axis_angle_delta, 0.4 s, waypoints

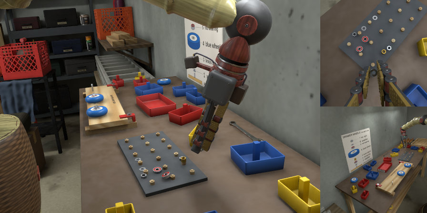R 573 -421 93, -23 29 -93, 77 63 0, 15. Base. Camera 274 -959 387, 35 88 -31, 92 -39 -7

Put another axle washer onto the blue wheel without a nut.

position: -1.6 8.7 3.9; rotation: 0.10 0.14 0.99 1.8; gripper: 1.2
base: 0.0 0.0 0.0
